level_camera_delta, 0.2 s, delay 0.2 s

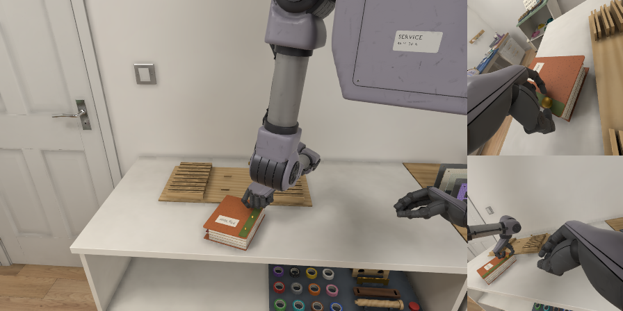R 418 496 639, -81 53 25, 16 -20 97, 4, tips 15 37 125, 21 57 125, 5 57 125, -12 57 122, -30 58 110. L 73 634 843, 0 100 0, 87 0 50, 18, tips 15 -23 108, 23 -69 109, 5 -44 74, -11 -40 66, -27 -38 60. Base. Camera 690, -1 46 89, 100 2 0

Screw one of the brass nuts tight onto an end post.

R500500500t500500500i500500500m500499500r500500500l500500500 L502504500500500500491t500495500i500508500m500500500r500500500l500500500
